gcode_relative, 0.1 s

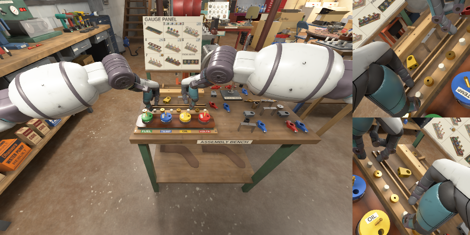R 756 -59 80, 4 2 -100, 87 49 5, 11, tips 21 36 153, 24 80 155, 8 54 93. L 771 115 57, 6 -1 -100, -91 42 -6, 12, tips 21 -35 153, 23 -80 155, 8 -54 93. Base. Head 0 43. Camera 263 0 447, 73 0 -68, 0 -100 0

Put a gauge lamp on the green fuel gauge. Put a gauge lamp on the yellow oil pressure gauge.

T1 G91 G1 X2.9 Y-1.0 Z-0.9 A-0.1 B-0.3 C1.1 S11.0
T2 G91 G1 X0.0 Y0.0 Z0.0 A0.0 B0.0 C0.0 S10.9
